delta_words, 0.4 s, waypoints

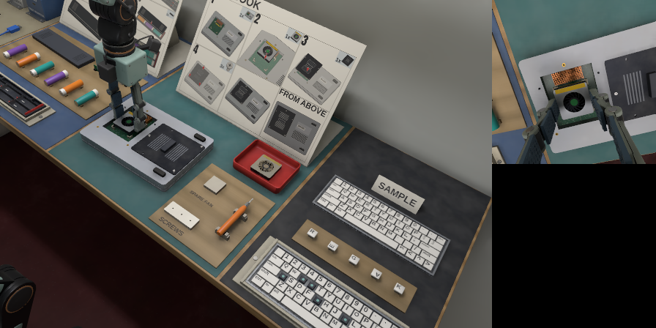R -214 690 774, 0 100 -1, 83 0 -56, 53. Base. Camera 739, 7 73 68, 100 -9 0

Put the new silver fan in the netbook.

R down 10 close 6 B500500500
